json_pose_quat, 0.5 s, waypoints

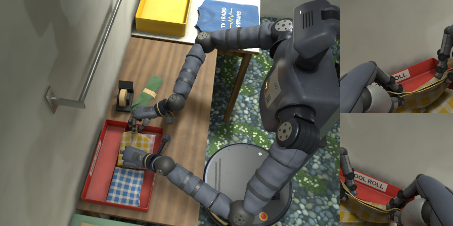R 628 80 879, 36 36 -86, 93 -5 37, 0, tips 15 37 125, 25 48 125, 7 50 126, -10 43 56, -22 42 51. L 634 183 872, 32 -40 -86, -93 5 -37, 0, tips 14 -39 125, 25 -50 126, 6 -52 126, -10 -43 56, -22 -42 51. Base. Camera 444 765 2099, 3 -54 -84, -99 -11 3
{"right": {"position": [0.628, 0.080, 0.879], "rotation": [0.002, 0.675, 0.690, 0.263], "gripper": 0.000, "thumb": [0.015, 0.037, 0.125], "index": [0.025, 0.048, 0.125], "middle": [0.007, 0.050, 0.126], "ring": [-0.010, 0.043, 0.056], "little": [-0.022, 0.042, 0.051]}, "left": {"position": [0.634, 0.183, 0.872], "rotation": [0.009, 0.637, -0.724, 0.265], "gripper": 0.000, "thumb": [0.014, -0.039, 0.125], "index": [0.025, -0.050, 0.126], "middle": [0.006, -0.052, 0.126], "ring": [-0.010, -0.043, 0.056], "little": [-0.022, -0.042, 0.051]}, "base": [0.000, 0.000, 0.000]}

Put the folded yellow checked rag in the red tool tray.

{"right": {"position": [0.605, 0.080, 0.848], "rotation": [-0.008, 0.678, 0.690, 0.255], "thumb": [0.017, 0.054, 0.120], "index": [0.022, 0.041, 0.122], "middle": [0.006, 0.044, 0.123], "little": [-0.021, 0.042, 0.051]}, "left": {"position": [0.611, 0.184, 0.841], "rotation": [0.018, 0.640, -0.724, 0.255], "thumb": [0.016, -0.055, 0.120], "index": [0.022, -0.043, 0.123], "middle": [0.005, -0.044, 0.123], "little": [-0.021, -0.041, 0.051]}}
